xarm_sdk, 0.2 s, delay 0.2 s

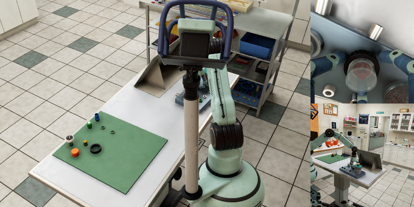R 511 -224 56, 0 -1 -100, 33 -95 1, 60, tips 0 -38 146, 33 19 147, -33 19 146. Base. Camera -721 733 1225, 67 -37 -64, -49 -87 0
arm.set_servo_cartesian([511.5, -223.9, 55.9, 179.5, 0.4, 19.1])
arm.set_gripper_position(358)
arm.move_thumb(0.0, -37.8, 146.3)
arm.move_index(33.0, 19.1, 146.6)
arm.move_middle(-32.9, 18.9, 146.4)
base.move(0.0, 0.0, 0.0)

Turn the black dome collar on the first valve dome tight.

arm.set_servo_cartesian([511.6, -223.9, 55.6, 179.9, 0.6, 70.5])
arm.set_gripper_position(357)
arm.move_thumb(0.0, -37.6, 146.3)
arm.move_index(33.2, 19.2, 146.6)
arm.move_middle(-32.4, 19.2, 146.3)
base.move(0.0, -0.1, 0.0)
